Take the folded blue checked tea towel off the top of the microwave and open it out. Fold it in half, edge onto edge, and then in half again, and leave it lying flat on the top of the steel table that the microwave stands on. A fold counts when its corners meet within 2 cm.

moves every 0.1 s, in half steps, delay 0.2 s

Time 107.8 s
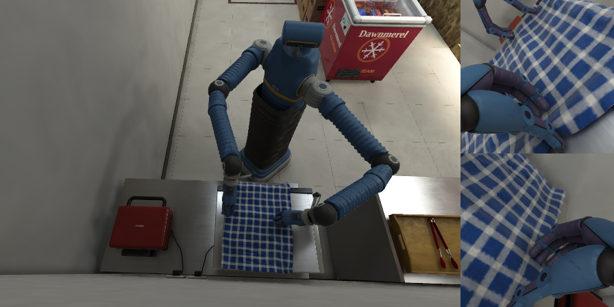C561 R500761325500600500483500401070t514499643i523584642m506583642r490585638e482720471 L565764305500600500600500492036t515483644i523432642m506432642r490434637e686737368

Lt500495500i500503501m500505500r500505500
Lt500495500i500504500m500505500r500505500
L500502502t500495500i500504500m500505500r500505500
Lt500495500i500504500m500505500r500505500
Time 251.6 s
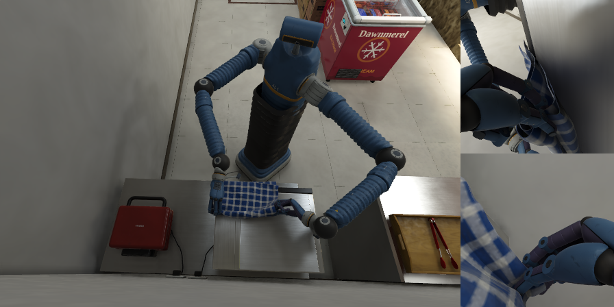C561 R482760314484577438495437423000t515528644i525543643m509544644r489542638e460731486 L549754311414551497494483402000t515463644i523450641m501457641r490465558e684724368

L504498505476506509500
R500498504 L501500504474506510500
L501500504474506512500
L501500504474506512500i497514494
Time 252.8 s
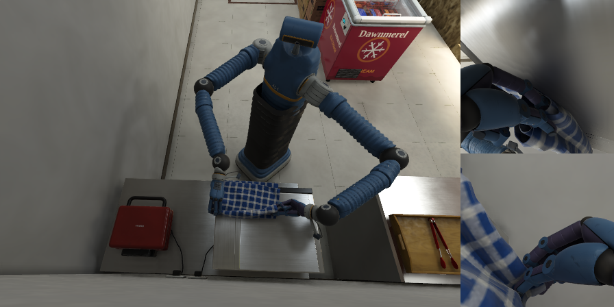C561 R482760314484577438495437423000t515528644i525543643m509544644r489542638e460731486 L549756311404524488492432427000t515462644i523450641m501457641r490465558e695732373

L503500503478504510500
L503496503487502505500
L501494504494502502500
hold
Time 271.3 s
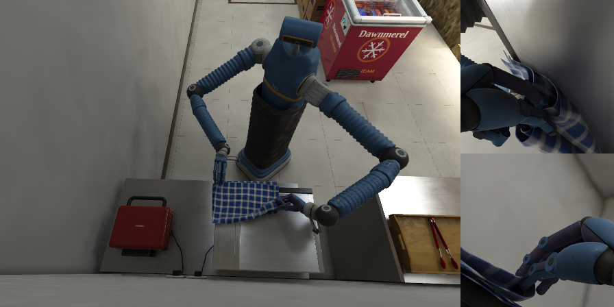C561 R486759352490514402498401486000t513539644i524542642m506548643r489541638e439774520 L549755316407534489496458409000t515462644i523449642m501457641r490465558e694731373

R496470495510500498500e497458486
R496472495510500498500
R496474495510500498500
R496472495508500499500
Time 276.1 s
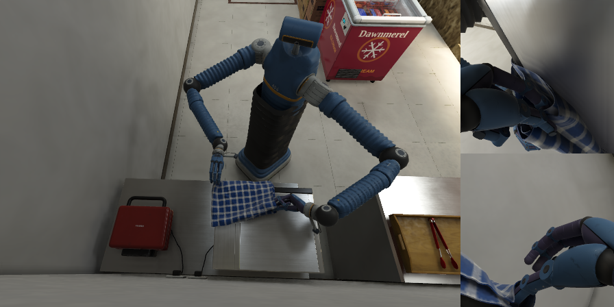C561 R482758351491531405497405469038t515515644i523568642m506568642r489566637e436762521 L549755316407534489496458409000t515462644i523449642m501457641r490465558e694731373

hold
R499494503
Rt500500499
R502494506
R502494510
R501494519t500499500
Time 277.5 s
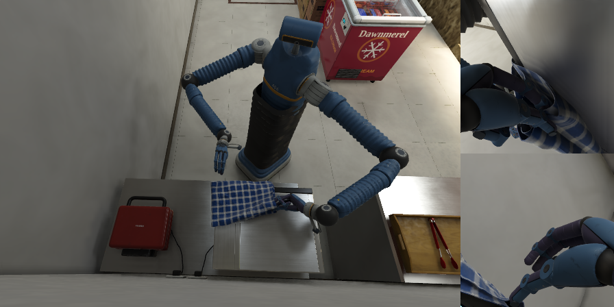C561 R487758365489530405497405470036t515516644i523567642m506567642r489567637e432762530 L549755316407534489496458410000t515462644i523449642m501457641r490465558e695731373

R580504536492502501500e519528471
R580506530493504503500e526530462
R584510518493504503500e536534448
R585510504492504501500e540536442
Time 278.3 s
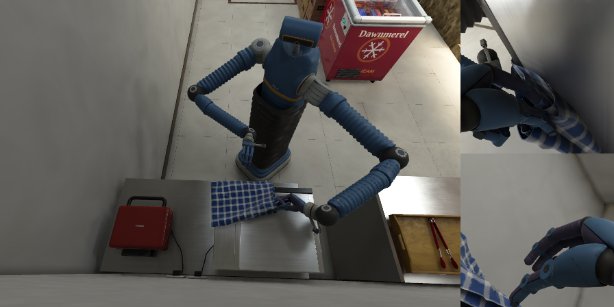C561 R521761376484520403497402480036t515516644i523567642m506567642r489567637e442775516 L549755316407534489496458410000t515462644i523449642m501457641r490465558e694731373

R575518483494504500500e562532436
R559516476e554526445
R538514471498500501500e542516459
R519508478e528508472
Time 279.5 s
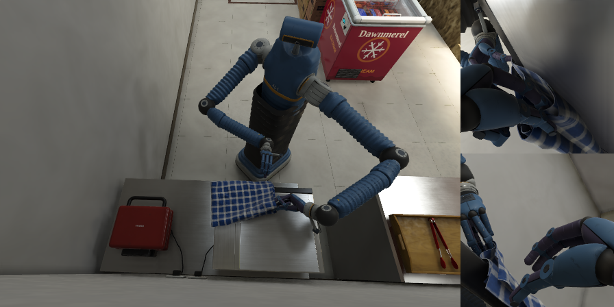C561 R546769366480514403497401486036t515516644i523567642m506567642r489567637e459784498 L549755316407534489496458410000t515462644i523449642m501457641r490465558e694731373

R501488480e516490479
R501488480
R501486480e520506484
R499488481e522514485
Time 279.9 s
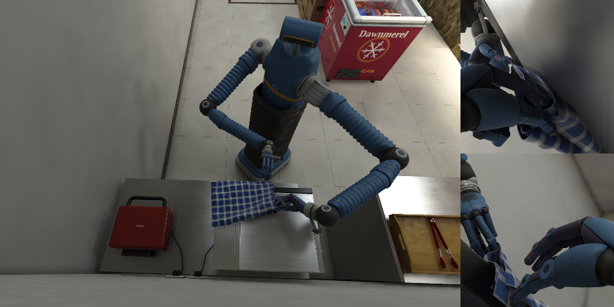C561 R547768361480514403497401486036t515516644i523567642m506567642r489567637e461783495 L549755316407534489496458409000t515462644i523449642m501457641r490465558e694731372

R500492489e517514489
hold
hold
R500494504
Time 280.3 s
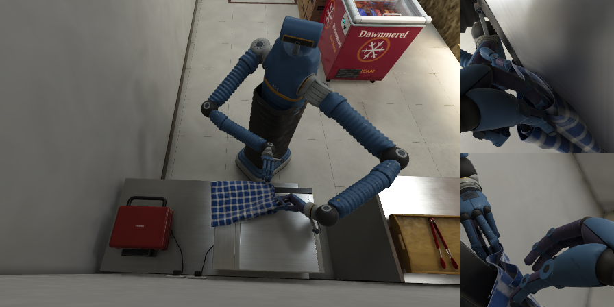C561 R547766356480514403497401486036t515516644i523567642m506567642r489567637e464784493 L549755316407534489496458409000t515462644i523449642m501457641r490465558e694731373

hold
hold
hold
R501486504
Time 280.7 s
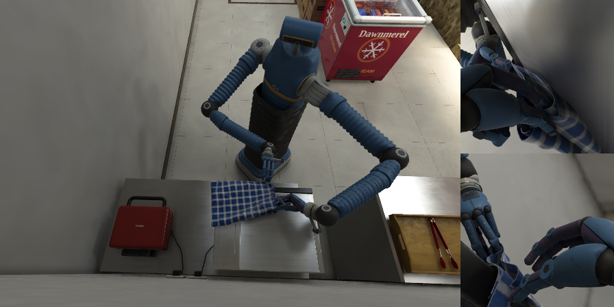C561 R547766356480514403497401486036t515516644i523567642m506567642r489567637e464784493 L549755316407534489496458410000t515462644i523449642m501457641r490465558e694731373

R502474506
R502468506
R502470506e505486490
R501470504e506484487
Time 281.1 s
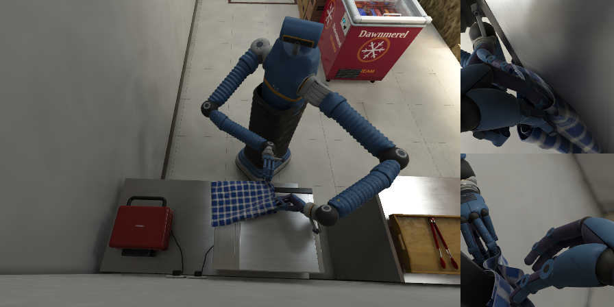C561 R547764356480514403497401486036t515516644i523567642m506567642r489567637e464784493 L549755316407534489496458409000t515462644i523449642m501457641r490465558e694731373

R501470502e508486486
R501482502e507494491
hold
hold
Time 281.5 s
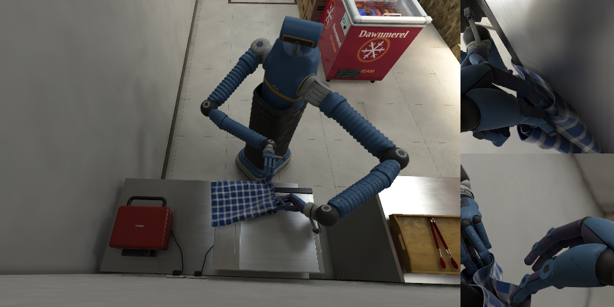C561 R547758356480514403497401486036t515516644i523567642m506567642r489567637e463781492 L549755316407534489496458409000t515462644i523449642m501457641r490465558e694731373

R500496504
hold
Rt500502500i500499500m500498500r500499500
R499500503t500505500i500495500m500495500r500495500
R496504501
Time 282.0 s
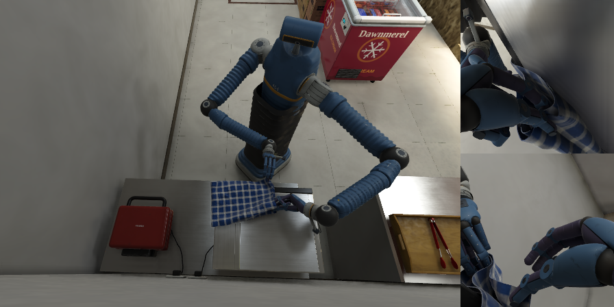C561 R547758356480514403497401486036t515516644i523567642m506567642r489567637e463780492 L549755316407534489496458409000t515462644i523449642m501457641r490465558e694731373

R496508501t500504500i500495500m500496500r500496500
R497506503t500507500i500497499m500498499r500495500
R497506503t500501500i500499500m500499500r500499500
R495506504
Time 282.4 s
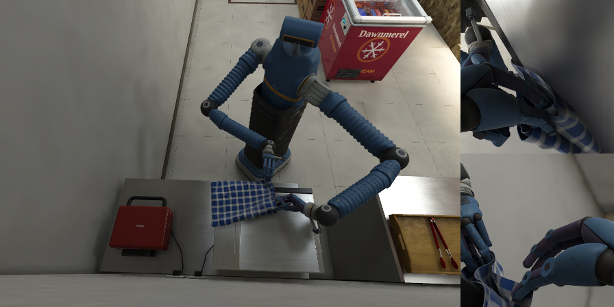C561 R547759356480514403497401486026t515521644i523562642m506562642r489563637e463781492 L549755316407534489496458409000t515462644i523449642m501457641r490465558e694731373

R494508502
R496506501e506502493
R499502503e504498494
hold
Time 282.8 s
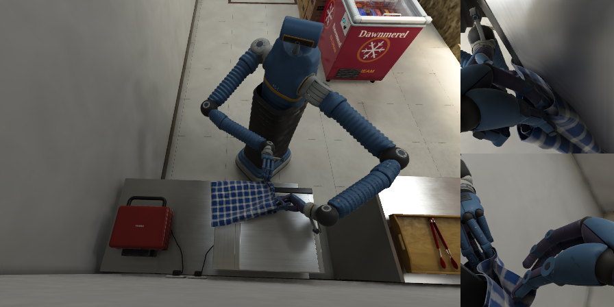C561 R546762356480514403497401486024t515522644i523561642m506561642r489561637e463783493 L549755316407534489496458409000t515462644i523449642m501457641r490465558e694731373

hold
hold
R501498504t500502500i500499500m500498500r500499500
R504498505t500505500i500495500m500495500r500495500
hold
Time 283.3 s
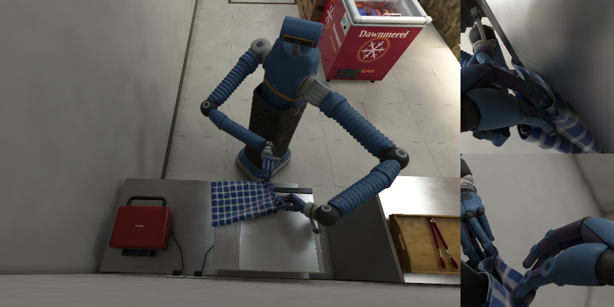C561 R546762356480514403497401486024t515522644i523561642m506561642r489561637e463782493 L549755316407534489496458409000t515462644i523449642m501457641r490465558e694731373

R504498505t500505500i500495500m500495500r500495500
R504498505t500504500i500495500m500495500r500495500
R505498507t500504499i500495500m500495500r500495500
R505496507t500504499i500495500m500495500r500495500
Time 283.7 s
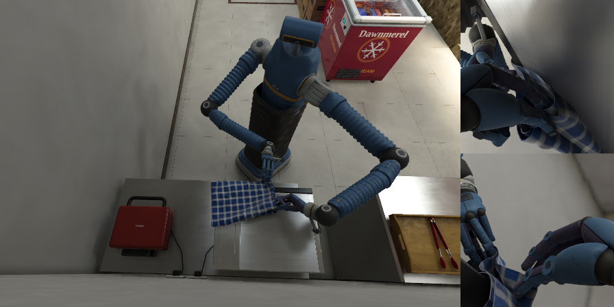C561 R546762356480514403497401486014t515527644i523556642m506556642r489556637e463783493 L549755316407534489496458409000t515462644i523449642m501457641r490465558e694731373

R504498505t500504499i500495500m500495500r500495500
R504498505t500505499i500495500m500495500r500495500
R504498505t499505499i500495500m500495500r500495500
Rt499505500i500494500m500495500r500495500
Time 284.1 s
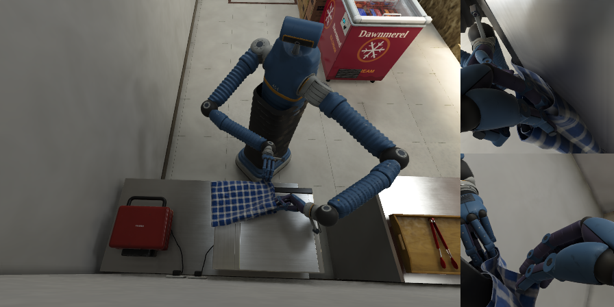C561 R547763356480514403497401486002t515533644i523550642m506550642r489550637e463783493 L549755316407534489496458409000t515462644i523449642m501457641r490465558e694731373

Rt499505499i500494499m500494499r500495500
R501496504i500494499m500493499
Rt500501500i499498499m500498499
Rt500513498i497492496m500494496
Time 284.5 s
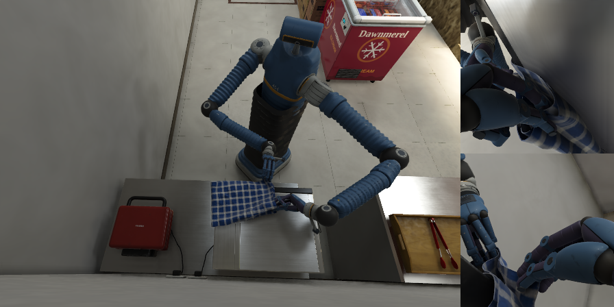C561 R547763357480514403497401486000t515535644i524545643m506547643r489544637e464784493 L549755316407534489496458409000t515462644i523449642m501457641r490465558e694731373

Rt501527496i495486493m499491494
Rt503536492i494482490m499488493
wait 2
Rt503533492i493486492m499485492
Rt503532492i493488494m499483492
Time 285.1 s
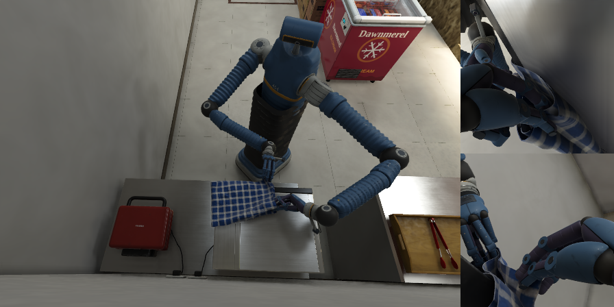C561 R548763357480514403497401486000t514538643i525541642m506547644r489542637e464784493 L549755316407534489496458409000t515462644i523449642m501457641r490465558e694731373

hold
R505498507i495486492 L500496506
R507498508i494488493 L501496508
R510498509t504528492 L501494508
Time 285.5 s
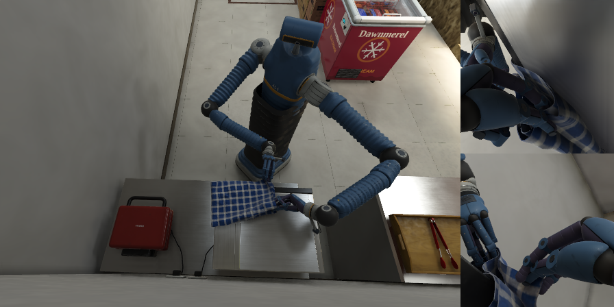C561 R548763357480514403497401486000t513545642i523538641m502548645r489542637e464784493 L549755316407534489496458409000t515462644i523449642m501457641r490465558e694731373

R511498511 L501494508
R511500511e509500490 L501496508
R510498509m503484492 L501496508
R510498509 L501496508
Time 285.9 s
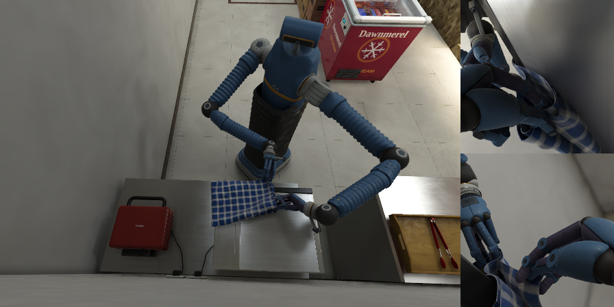C561 R549763358480514403497401486000t514548642i524538640m502548645r489542637e464785492 L549755317407534489496458410000t515462644i523449642m501457641r490465558e695731373

R510498509 L499494509
R510500509 L499496509
R508500510 L501496508
R505498509
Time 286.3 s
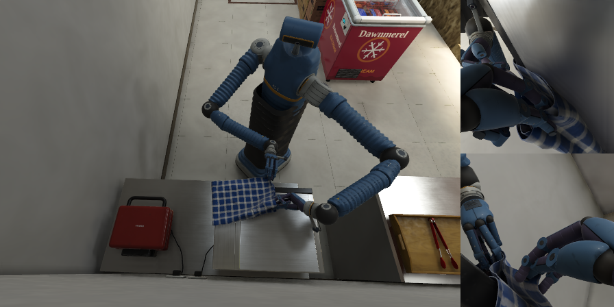C561 R551764359480514403497401486000t516549642i524538640m505548645r489542637e465785492 L549755318407534489496458409000t515462644i523449642m501457641r490465558e695732373

hold
hold
hold
hold
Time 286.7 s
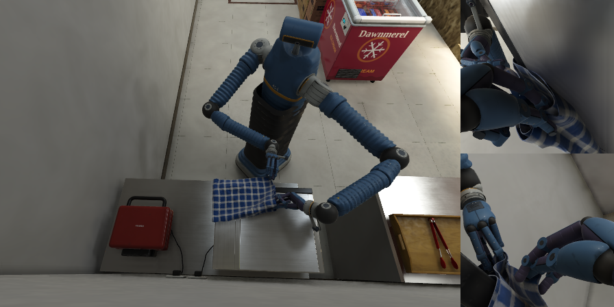C561 R553764360480514403497401486000t516549642i524538640m505548645r489542637e466786492 L549755319407534489496458409000t515462644i523449642m501457641r490465558e695732373

hold
hold
L499496503
hold
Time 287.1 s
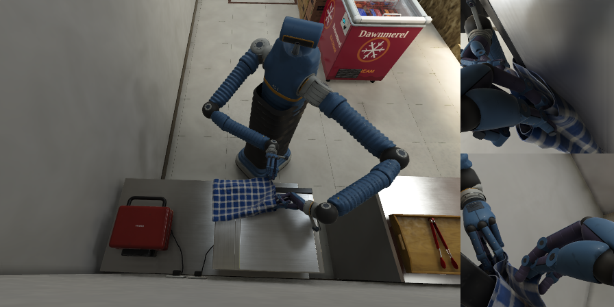C561 R553764360480514403497401486000t516549642i524538640m505548645r489542637e466786492 L549755319407534489496458409000t515462644i523449642m501457641r490465558e695732373

hold
L501496504
R501496502
R501494497 L501494497
R500494494 L501492491
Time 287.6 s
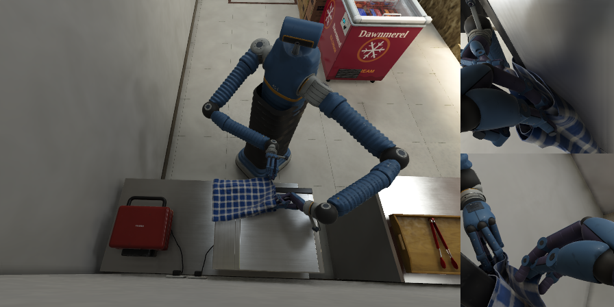C561 R553764360480514403497401486000t516549642i524538640m505548645r489542637e465786492 L549755318407534489496458409000t515462644i523449642m501457641r490465558e695732373

R499496492 L500492489
R499498492 L499494492
R500502496e511498489 L500494494
R503508501e510500492
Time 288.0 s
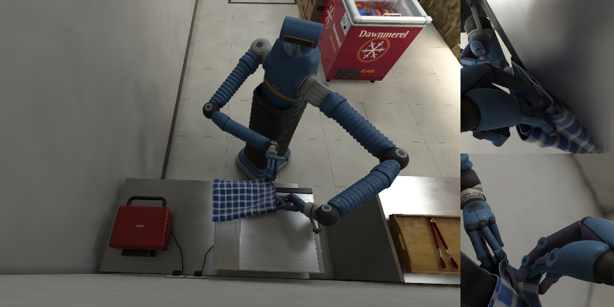C561 R553764358480514403497401486000t516549642i524538640m505548645r489542637e466786491 L549755316407534489496458409000t515462644i523449642m501457641r490465558e694731372

R501510504 L500496504
R501510504 L500498504
R500506504
hold
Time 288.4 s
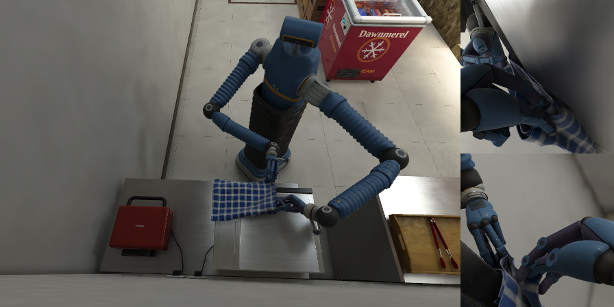C561 R553767357480514403497401486000t516549642i524538640m505548645r489542637e467786491 L549755315407534489496458409000t515462644i523449642m501457641r490465558e694731372

hold
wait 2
R503496507
R505496509
R506496511
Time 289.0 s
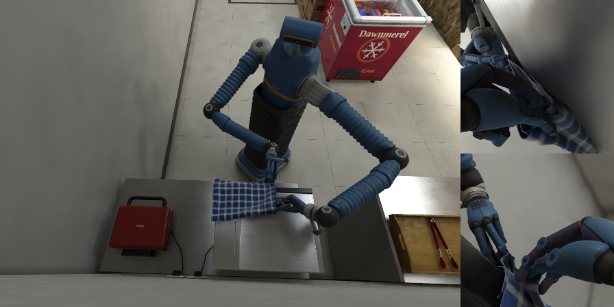C561 R553768357480514403497401486000t516549642i524538640m505548645r489542637e467787491 L549755315407534489496458410000t515462644i523449642m501457641r490465558e693731372

R506498511
hold
hold
hold
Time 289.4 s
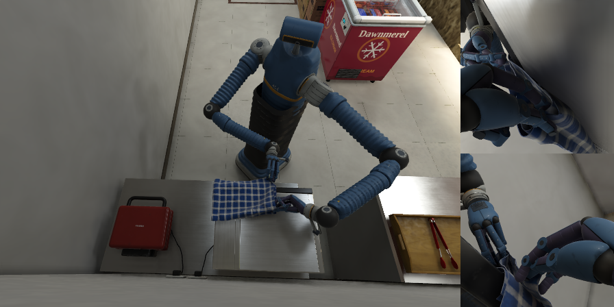C561 R554768358480514403497401486000t516549642i524538640m505548645r489542637e467787491 L549755315407534489496458410000t515462644i523449642m501457641r490465558e693731372

Rt501520495i495491495m500487493r500502501
Rt500498501i498505500m501500496r500510501
Rt499474503i499523502m501510496r500523501
Rt499469502i500528503m501516498r500520500
Rt499459502i500521502m501515497r501511499
Rt500450500i501517502m502516498r500508499
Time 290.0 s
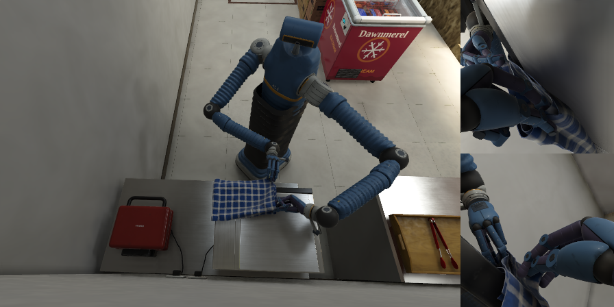C561 R554768359480514403497401486000t516553642i524545641m505553645r489552638e467787491 L549755315407534489496458410000t515462644i523449642m501457641r490465558e693731372

Rt500475499i499509500m501508499
Rt500496499m500502500
Rt500504501m500497501r500502500
hold
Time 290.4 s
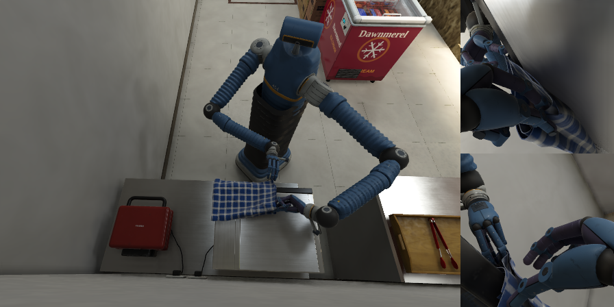C561 R554768359480514403497401486047t515507644i524568642m506572642r489569637e467787491 L549755315407534489496458409000t515462644i523449642m501457641r490465558e693731372

Rt499502500
hold
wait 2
R500494504
R500492506
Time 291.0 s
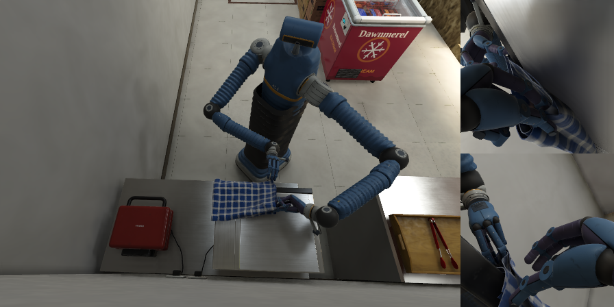C561 R554768359480514403497401486041t514513644i523569643m506569642r489570637e467787491 L549755315407534489496458409000t515462644i523449642m501457641r490465558e693731372

R502492510
R500492513
R500492517e501498497
R499494520e500498500
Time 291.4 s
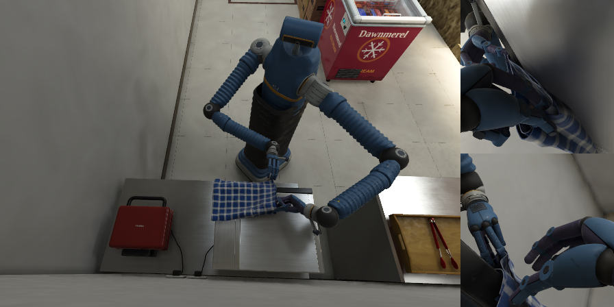C561 R554767360480514403497401486040t514513644i523569643m506569642r489570637e467787491 L549755315407534489496458409000t515462644i523449642m501457641r490465558e693731372

R500498522e501502502
R501500525e501504502
R502504527
R502506527
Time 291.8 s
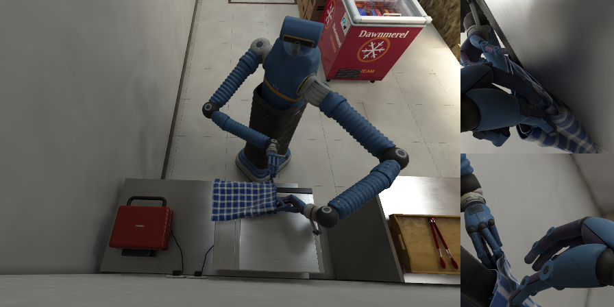C561 R554767363480514403497401486040t514514644i523569643m506569642r489570637e465787493 L549755315407534489496458410000t515462644i523449642m501457641r490465558e693730372

R496512523494500500500
R484524521484500504500
R479532512482500504500e500522513
R478532500488500502500e504514505
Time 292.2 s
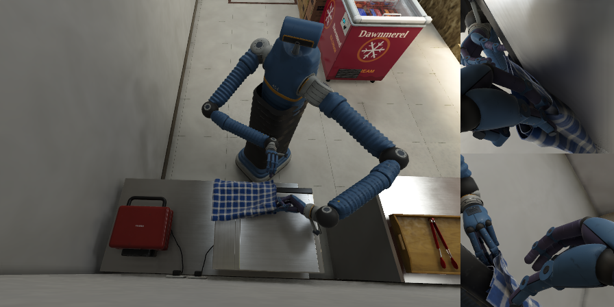C561 R553770368480511403497401489040t514514644i523569643m506569642r489570637e464790496 L549755315407534489496458409000t515462644i523449642m501457641r490465558e693731372

R485522493
hold
R501498502
hold
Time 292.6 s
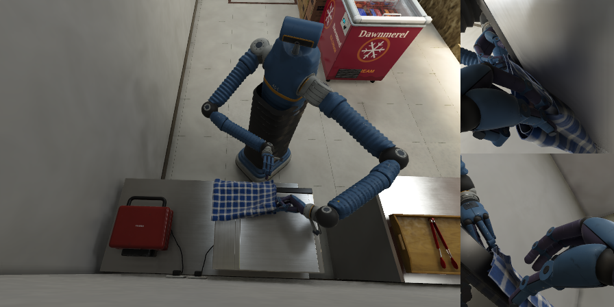C561 R549776367480504402499400496040t514514644i523569643m506569642r489570637e463793499 L549755315407534489496458409000t515462644i523449642m501457641r490465558e693731372

hold
R504504500484500504500t500504500i500496500m500496500r500497500
R509514496471500507500t500505500i500494500m500495500r500495500
R513518495466500506500t500505500i500494500m500494500r500495500e543540484
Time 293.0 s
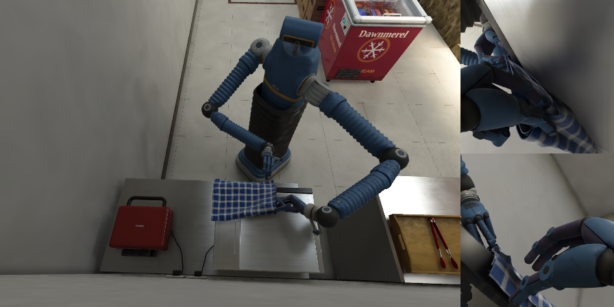C561 R549776367480504402499400496040t514514644i523569643m506569642r489570637e463793499 L549755315407534489496458409000t515462644i523449642m501457641r490465558e693731372

R512516493470500505500t500505500i500494500m500494500r500495500e550552490
R508510488480500503500i499498499m500499499r500495500e544548492
R506502481t501513500i499493497m499496498e537532490
R503498480498500501500t500502500i500499500m500499500e531524491
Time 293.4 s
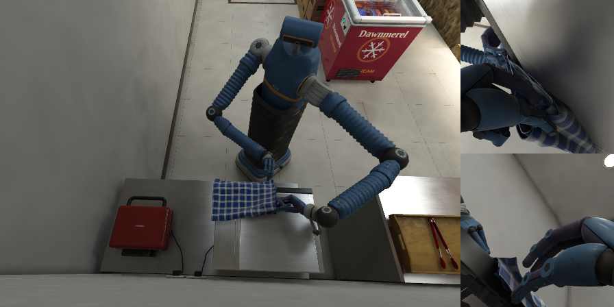C561 R552779365480480404504402520026t515520644i523562643m506561642r490563637e470801497 L549755315407534489496458409000t515462644i523449642m501457641r490465558e693731372

R501494480t500507501i500496500m500497500e528518489
R501492485t500495500i500502502m500500501e526518490
R501484491e523518493
R501480502e517518500
